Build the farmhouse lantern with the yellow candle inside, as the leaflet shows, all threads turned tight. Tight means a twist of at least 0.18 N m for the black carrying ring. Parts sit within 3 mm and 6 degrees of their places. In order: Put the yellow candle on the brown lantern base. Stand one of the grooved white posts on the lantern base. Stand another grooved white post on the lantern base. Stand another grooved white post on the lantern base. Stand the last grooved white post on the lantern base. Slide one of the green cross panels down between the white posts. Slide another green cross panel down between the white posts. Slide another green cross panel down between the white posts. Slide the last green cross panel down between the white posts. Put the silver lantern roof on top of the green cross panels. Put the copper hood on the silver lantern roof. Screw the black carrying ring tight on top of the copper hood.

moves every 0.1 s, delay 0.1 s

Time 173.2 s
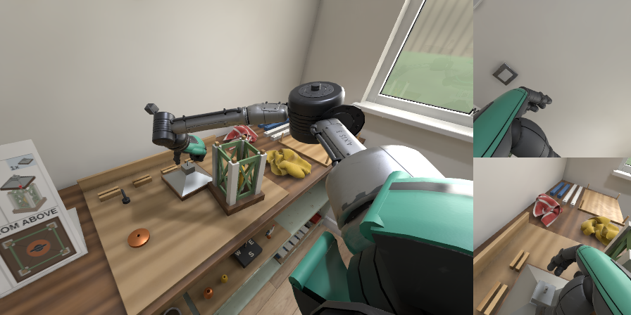C534 R464595385472592527571500570054t515512624i524582625m506581625r490540566l478539560e539530338 L375498252555498584583509445096t515512623i521394624m504394625r487393622l472396602e402576171 E456530

R499517500
R500511500
R500505500
hold
hold
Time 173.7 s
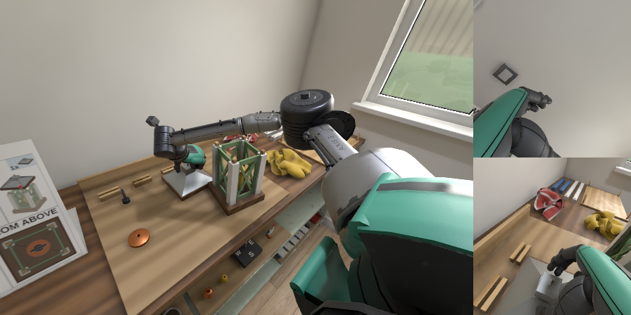C534 R463603385473592527571500570054t515512624i524582625m506581625r490540566l478539560e537533338 L375498252555498584583509445096t515512623i521394624m504394625r487393622l472396602e402576171 E456530

Rt501509500i497492500m498493500
Rt501516501i499494501m497494502
Rt501516501i500494501m497494502
Rt501516500i501494501m499493501
Rt502518498i500494501m500491500
Rt502522496i499494501m500491499
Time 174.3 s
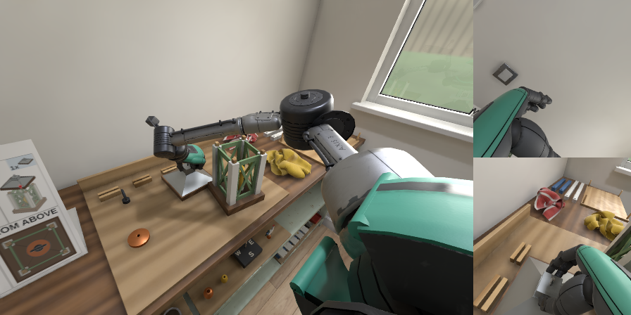C534 R463603385473592527571500570033t516527626i523575626m503575627r490540566l478539560e537533338 L375498252555498584583509445096t515512623i521394624m504394625r487393622l472396602e402576171 E456530

Rt502525494m500490498
Rt501525494i499492500
Rt500525493i499491499
Rt499525493
Rt498525493
hold
R501499501
R501487501e503491499
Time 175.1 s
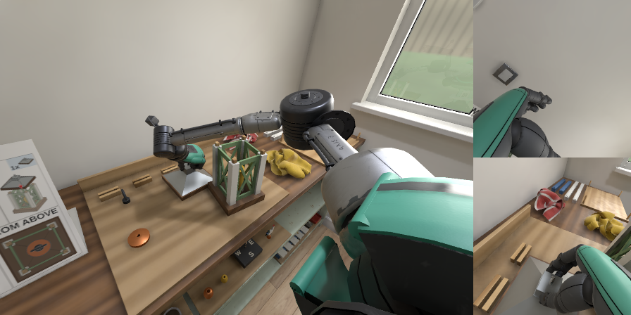C534 R463602385473592528571500570030t515530627i522576628m503575628r490540566l478539560e537533338 L375498252555498584583509445096t515512623i521394624m504394625r487393622l472396602e402576171 E456530

R500472501e504486499
R498451503502501502500e507480498
R496441505504501502500e505482498
R493433510507500504500e504479497
R492438514508498504500e503480496
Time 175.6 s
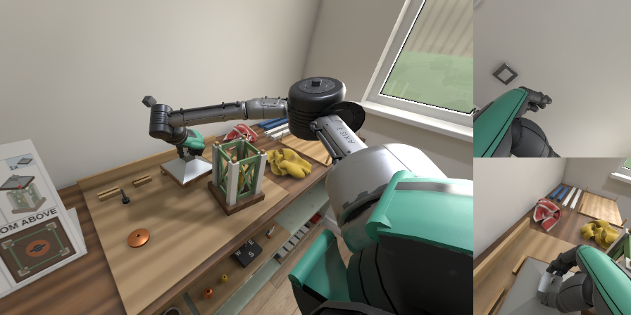C534 R462585387472591530572499570031t513531627i522576628m503577628r490540566l478539560e539526337 L375498252555498584583509445096t515512623i521394624m504394625r487393622l472396602e402576171 E456530

R493437517510496504500
R497438516511493503500
R506437513511489501500
R515437507509484500500e535487494
R526442500507479497500e549491491
